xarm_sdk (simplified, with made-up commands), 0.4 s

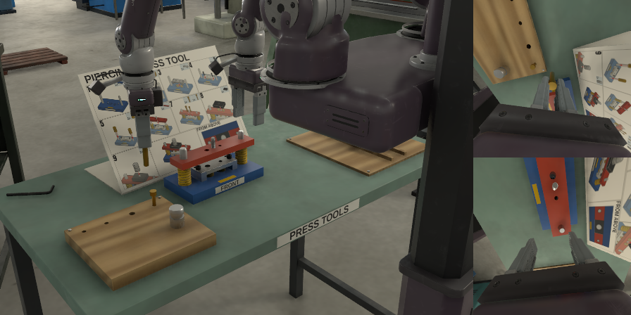R 437 -54 131, 1 1 -100, 100 -5 1, 64. L 486 216 133, -1 1 -100, 87 -49 -1, 17. Base. Camera -466 813 594, 67 -61 -42, -68 -73 -2
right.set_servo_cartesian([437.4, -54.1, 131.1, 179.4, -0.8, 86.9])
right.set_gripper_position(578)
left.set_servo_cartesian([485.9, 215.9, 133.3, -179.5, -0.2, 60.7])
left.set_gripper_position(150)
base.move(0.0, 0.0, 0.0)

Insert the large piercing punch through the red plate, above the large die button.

right.set_servo_cartesian([407.6, -151.2, 111.2, 179.5, -0.2, 85.7])
left.set_servo_cartesian([492.1, 120.7, 165.6, -179.4, 0.0, 76.4])
left.set_gripper_position(0)
base.move(0.1, 0.1, 0.0)
